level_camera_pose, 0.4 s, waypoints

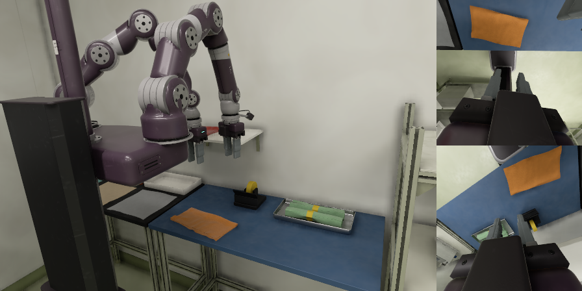R 34 331 1052, 0 100 1, -66 -1 75, 35. L -104 331 1011, 1 100 -1, 76 -1 -65, 36. Base. Camera 1480, -2 27 96, 100 6 0
R509583513500600501434499575035 L474583503501600499576499435036 B500500500

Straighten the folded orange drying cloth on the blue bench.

R508608513500600501434499575035 L475608502500600500576500435036
